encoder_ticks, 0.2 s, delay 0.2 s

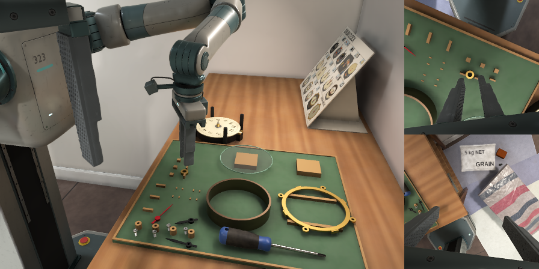R joints 151 71 -116 105 -63 116 -109, 427 -488 349, 0 0 -100, -58 -82 0, 128. L joints 101 18 -101 121 -82 78 -49, 437 12 60, -5 2 -100, -51 86 4, 27. Torso joints 618. Base. Camera 626 -665 508, -19 86 -48, 98 21 0
3761,2858,727,3242,1329,3364,805,128,3200,2249,894,3422,1119,2937,1495,27,618,0,0,2048

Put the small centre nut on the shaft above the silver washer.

3761,2858,727,3242,1329,3363,805,128,3206,2250,890,3444,1082,2926,1526,27,618,0,0,2048
